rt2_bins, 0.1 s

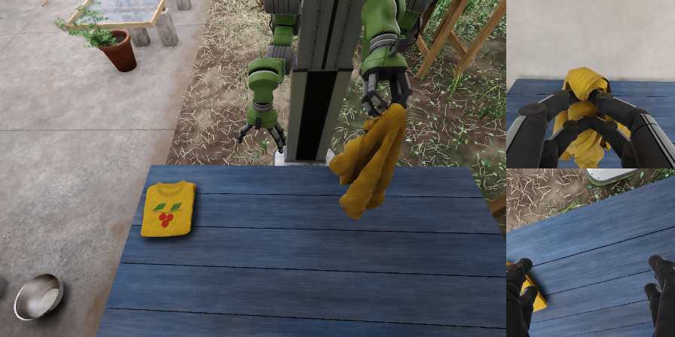R 426 -264 1070, 8 -4 -100, 26 97 -2, 126, tips 18 -74 147, 18 74 147, -18 74 147, -18 -74 147. L 530 39 1305, 87 1 -49, 1 -100 0, 0, tips 18 2 147, 18 -13 147, -18 -5 147, -18 5 147. Base. Camera 984 -219 1750, -55 -8 -83, -6 100 -6

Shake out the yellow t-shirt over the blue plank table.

0 128 128 128 128 128 128 0 128 128 128 128 128 128 128 128 128 128 128 128 131 131 139 128 122 128 255 128 128 128 128 128 128 128 128 128 128 128 128 128 128 128
